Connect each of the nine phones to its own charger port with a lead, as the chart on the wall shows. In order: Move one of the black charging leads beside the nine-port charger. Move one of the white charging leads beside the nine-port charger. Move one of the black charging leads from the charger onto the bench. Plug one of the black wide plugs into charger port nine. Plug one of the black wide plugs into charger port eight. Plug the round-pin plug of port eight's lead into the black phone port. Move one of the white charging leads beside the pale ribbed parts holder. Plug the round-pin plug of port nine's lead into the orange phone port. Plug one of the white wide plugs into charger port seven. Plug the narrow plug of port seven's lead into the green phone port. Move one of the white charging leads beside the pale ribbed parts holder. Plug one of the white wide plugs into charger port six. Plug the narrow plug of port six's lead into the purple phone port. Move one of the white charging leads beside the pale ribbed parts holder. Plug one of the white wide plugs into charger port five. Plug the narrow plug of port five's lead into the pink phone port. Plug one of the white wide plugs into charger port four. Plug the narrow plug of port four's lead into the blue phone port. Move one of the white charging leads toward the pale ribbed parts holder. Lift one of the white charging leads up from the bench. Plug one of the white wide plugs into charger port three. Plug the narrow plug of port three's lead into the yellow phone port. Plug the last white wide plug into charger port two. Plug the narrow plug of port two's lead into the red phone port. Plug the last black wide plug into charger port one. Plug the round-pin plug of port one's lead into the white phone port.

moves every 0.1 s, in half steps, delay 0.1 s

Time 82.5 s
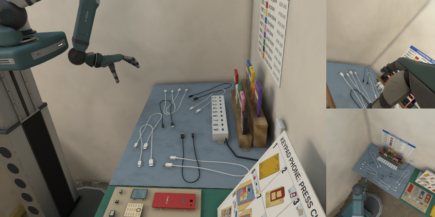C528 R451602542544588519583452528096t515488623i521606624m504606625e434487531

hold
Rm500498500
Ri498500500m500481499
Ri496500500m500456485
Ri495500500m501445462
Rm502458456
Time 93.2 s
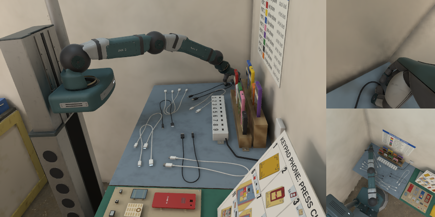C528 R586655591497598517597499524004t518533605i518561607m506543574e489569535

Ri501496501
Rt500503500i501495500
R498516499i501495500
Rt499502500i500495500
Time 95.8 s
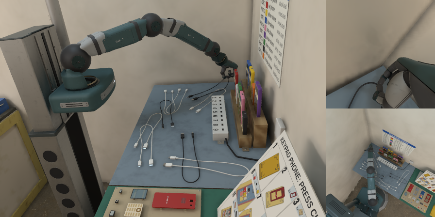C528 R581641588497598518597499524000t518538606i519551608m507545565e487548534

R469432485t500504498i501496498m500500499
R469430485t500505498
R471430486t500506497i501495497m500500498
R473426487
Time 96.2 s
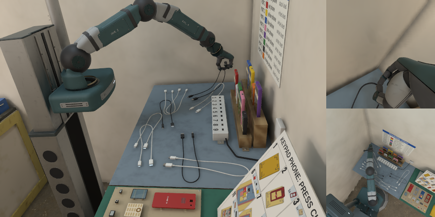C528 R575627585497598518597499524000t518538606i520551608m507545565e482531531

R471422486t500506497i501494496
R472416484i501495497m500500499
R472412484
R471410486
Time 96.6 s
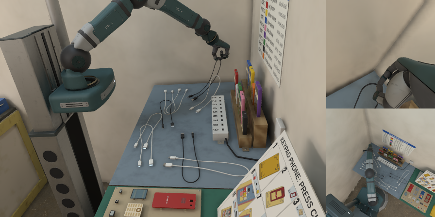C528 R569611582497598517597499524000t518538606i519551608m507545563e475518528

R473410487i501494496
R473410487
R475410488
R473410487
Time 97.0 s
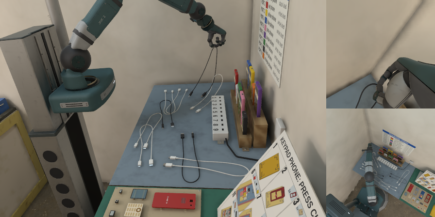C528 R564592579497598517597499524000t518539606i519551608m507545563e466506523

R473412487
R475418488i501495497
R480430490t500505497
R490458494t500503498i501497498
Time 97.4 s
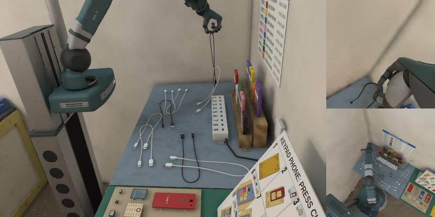C528 R558574576497598517597499524000t518539606i519551608m507545563e457498519

R496484498m500500502
Rm500500503
R500500500
hold
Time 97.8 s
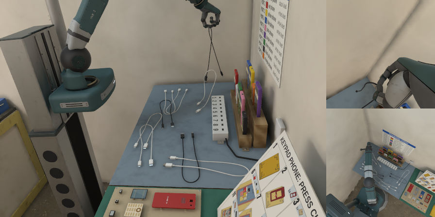C528 R557569575497598517597499524000t518538606i520551608m507545565e455496518

Rm500499501
hold
hold
R500500500
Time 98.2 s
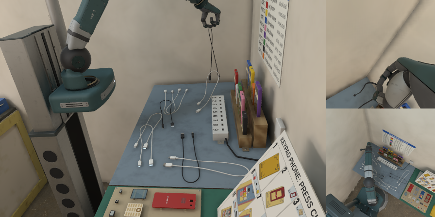C528 R557569575496598517597499524000t518538606i520551608m507544566e455496518

hold
hold
hold
hold
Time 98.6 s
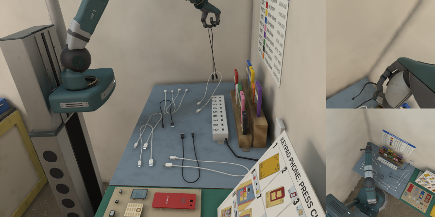C528 R557569575496598517597499524000t518538606i520551608m507544567e455496518

hold
hold
hold
hold
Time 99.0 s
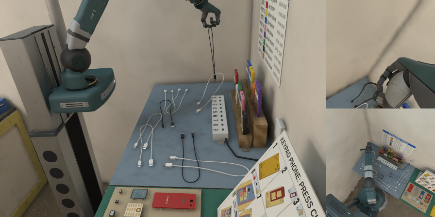C528 R557569575496598517597499524000t518538606i520551608m507544567e455496518

hold
hold
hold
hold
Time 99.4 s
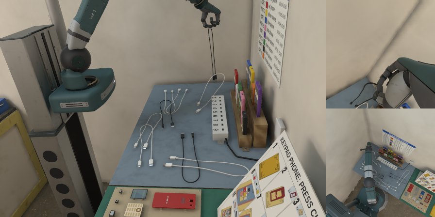C528 R557569575496598517597499524000t518538606i520551608m507544567e455496518

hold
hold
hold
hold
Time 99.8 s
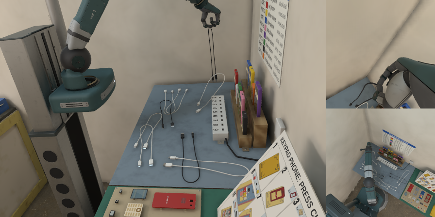C528 R557569575496598517597499524000t518538606i520551608m507544567e455496518

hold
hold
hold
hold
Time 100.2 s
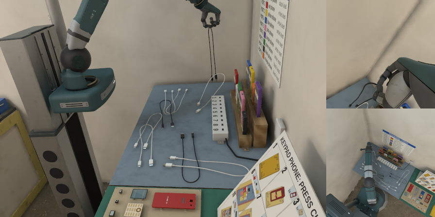C528 R557569575496598517597499524000t518538606i520551608m507544567e455496518

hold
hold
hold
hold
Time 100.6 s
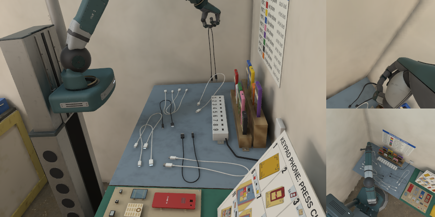C528 R557569575496598517597499524000t518538606i520551608m507544567e455496518

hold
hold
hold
R489490521500496500500
R478480543500492500500
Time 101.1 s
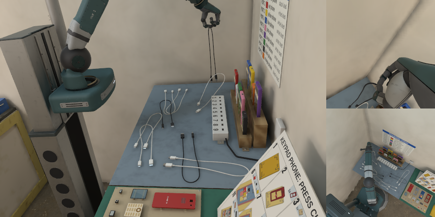C528 R557569575496598517597499524000t518538606i520551608m507544567e455496518

R471474555500490500500
R472476551500490500500
R483484532
R492494514
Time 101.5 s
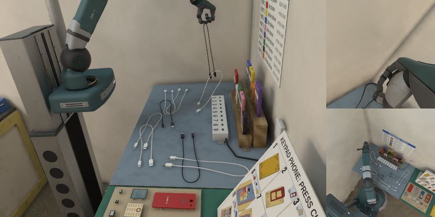C528 R552565585495598517595499530000t518538606i520551608m507544567e453496520

hold
hold
hold
hold
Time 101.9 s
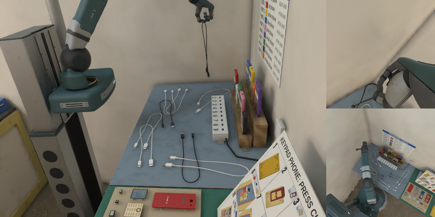C528 R551564586495598517595499531000t518538606i520551608m507544567e453496521

R500506500
R500534500
R500550500
R500498500
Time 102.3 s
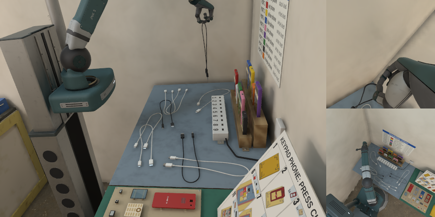C528 R551566587495598517595499531000t518538606i520551608m507544567e453497521

R500440500
R499478497
R499550497
R502522501
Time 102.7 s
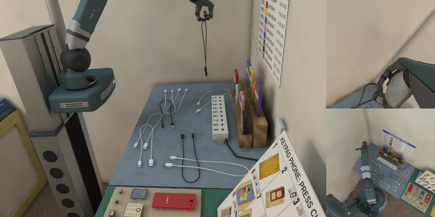C528 R551564586495598517595499531000t518538606i520551608m507544566e453496521

R502446501
R496442498
R497496497
R502524501
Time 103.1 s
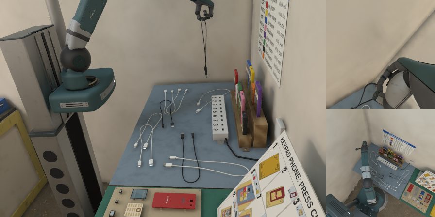C528 R551561586495598517595499531000t518538606i520551608m507544567e452496520

hold
hold
hold
hold
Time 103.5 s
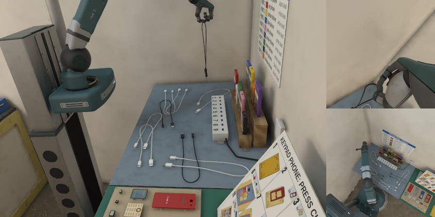C528 R551564586495598517595499531000t518538606i520551608m507544567e453496521

R487504479501510507500
R471508456505520515500
R460510438507528520500
R460510434506530522500
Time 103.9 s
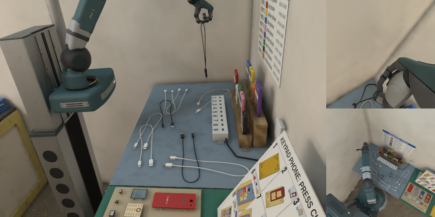C528 R548565582491598519597504524000t518538606i520551608m507544567e451494518

R459510436506532522500t500504498i500496498
R460512434506532522500t500505498m500501499
R460510434506534522500i501495497m500501498
R460510434504534521500t500506497m500501498
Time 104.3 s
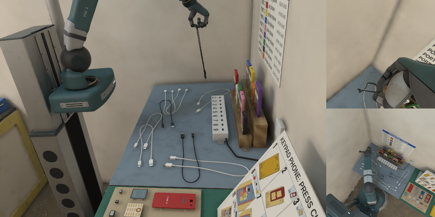C528 R539567570482595527598517503000t518538606i519551608m507544566e444490512

R461510436505534519500i501494496m500500498
R461512436503534519500t500506496m500500498
R461510436503534519500
R461510436503534519500
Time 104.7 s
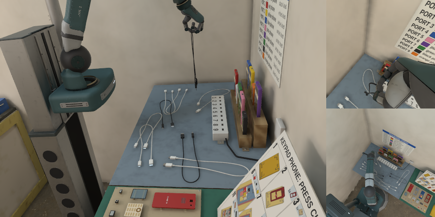C528 R531569557477591536593531480000t518539607i519551608m507545564e437486507

R463510437503534519500
R463510437501534518500
R465510438502534516500
R466512436502536516500
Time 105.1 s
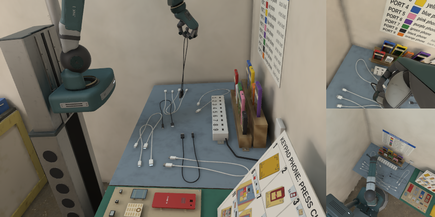C528 R522571545476587544580543459000t518539607i519551608m507545563e431484503

R466516434502536516500
R469518433501536513500
R476520436502532512500
R482522443501526509500
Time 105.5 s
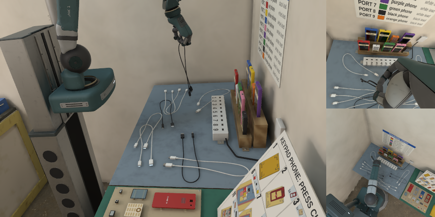C528 R515574533480583552562551441000t518539607i519551608m507545563e426483500

R492526447500520506500
R498528447500518504500t500506497i501495497
R502530449499516502500t500504498i501497498
R504530448500514500500t500503498m500500502
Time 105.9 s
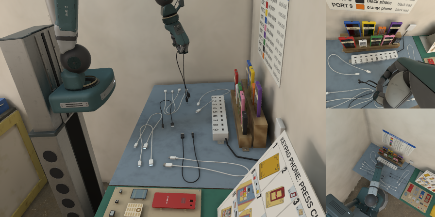C528 R513579522485582555549554432000t518539607i519551608m507545563e425483498

R506530444500514500500
R507530440500516500500m500500503
R508528434500516500500
R508526428500518500500
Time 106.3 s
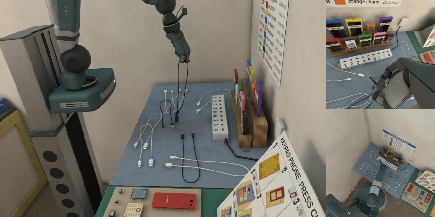C528 R514585512491582556541555427000t518538607i520551608m507545565e427483497

R509526426500520500500t500504498i500496498
R509528426500520500500t500505498m500500499
R508530423500520500500i501495497m500500498
R509534421500520500500t500506497
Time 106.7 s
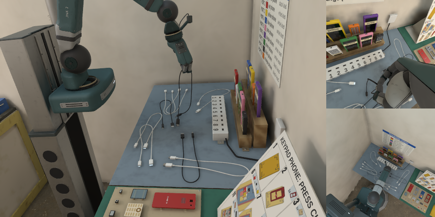C528 R517591498498582557531555422000t518538607i519551608m507545566e431484495

R509542419501520498500i501494496m500500498
R507548419499520497500t500506496
R507554419500520500500
R507558421500518500500
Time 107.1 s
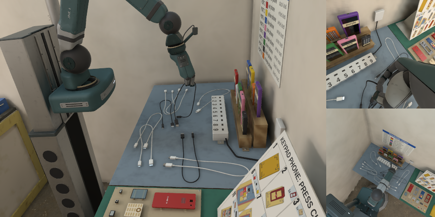C528 R519599482507582557520554419000t518539607i519551608m507545564e438486491

R507564425500516500500
R507566430498516499500
R508570434499514497500
R506574438499514497500
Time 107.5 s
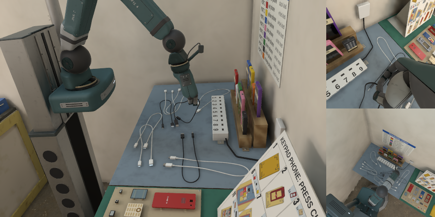C528 R521612467513582555509555417000t518539607i519551608m507545563e449491483

R506576444500512500500
R504576448500510500500
R504576454500510500500
R503574460499508497500
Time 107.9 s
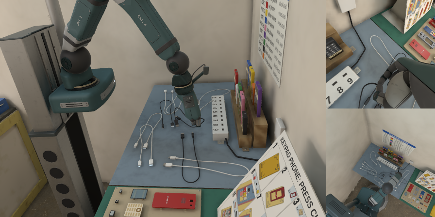C528 R523627456518582554502555416000t518539607i519551608m507545563e460500475

R502566468499506497500
R500558474500504500500
R500550478500504500500
R501548483500504500500t500505497i501496497
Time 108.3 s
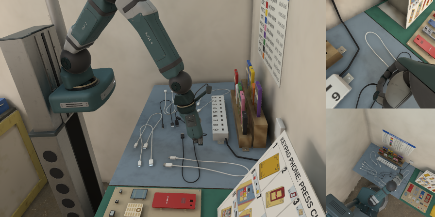C528 R523641449520582553499555416000t518539607i519551608m507545563e467509468

R502544486t500503498i501497498
R502542486499504497500m500500502
R499526491
R500510496m500499503
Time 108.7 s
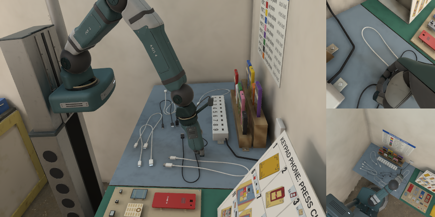C528 R524651446522582553497555416000t518538607i520551608m507545564e472516464

Rt500504498
Rt500505498i500497498m500500501
Ri500496498m500501499
Rt500506497i500496497m500501498
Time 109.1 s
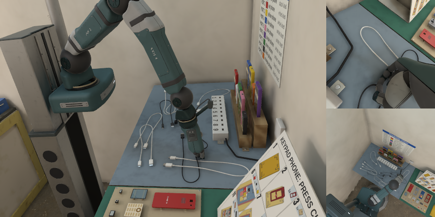C528 R524652445523582552497554416000t518538607i520550608m507544566e472516463

Ri501495497m500500497
Rt500507496m500500498
hold
hold
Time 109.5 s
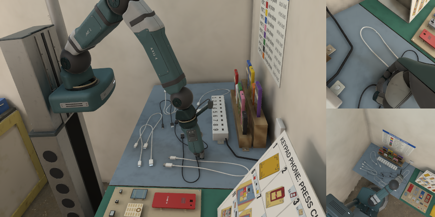C528 R524652445523582552497554416000t518538607i519550608m507545564e472516463

hold
Rm500500499
R502498496
R508492486501502503500
R515486474502504501500
R517486468500504500500t500506497
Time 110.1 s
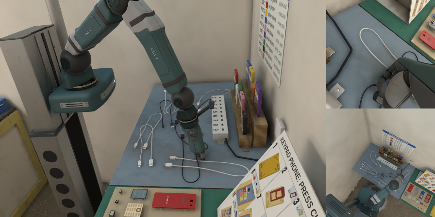C528 R525651443522582552495555416000t518538607i519550608m507545563e472517463

R516490467500504500500t500504498i501497498
R516496466500504500500m499500502
R516502466500506500500m499500503
R516508466
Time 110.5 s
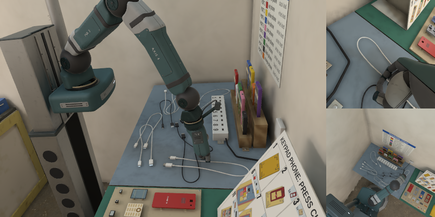C528 R528649436524582552493554416000t518538607i520550608m506545563e472518460

R513508473500504500500m500500502
R506504485
hold
R498500499
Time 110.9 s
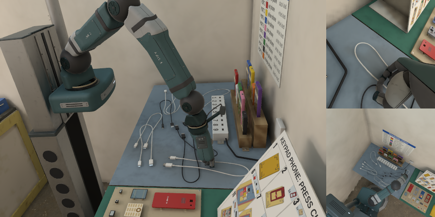C528 R531651432525582551491555417000t518538607i520550608m506545566e473521458

Rm500499501
hold
Ri500497498m500500501
Rt500501499i500501499m500500502
Rt500496500i499508500m500500505
Rt499492500i498513500m500500502
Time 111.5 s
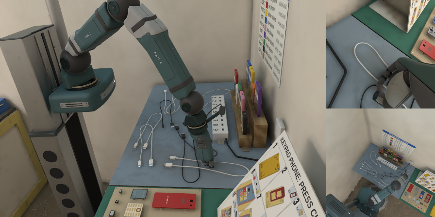C528 R530651432525582551491555417000t518538607i520551608m506544567e473521458

Rt499491500i498512500m500500502
Rt500494500m500500502
Ri499504500
Ri499504501m500500502
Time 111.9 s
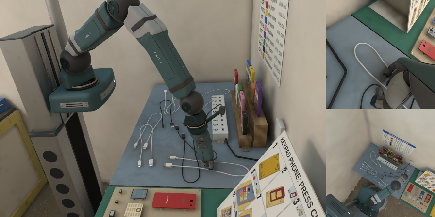C528 R531650432525582551491554417008t517530606i518562607m506544571e473521458

R500500500m500500502
R500492500m500500502
R500482500i499503501
R502468501
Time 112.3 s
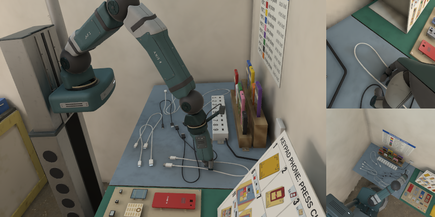C528 R530650432525582551491554417010t518529606i517565608m506543574e472520458

R500456504500498500500i500499500
R501452524498490499500
R501456550494478498500
R504464586492462494500
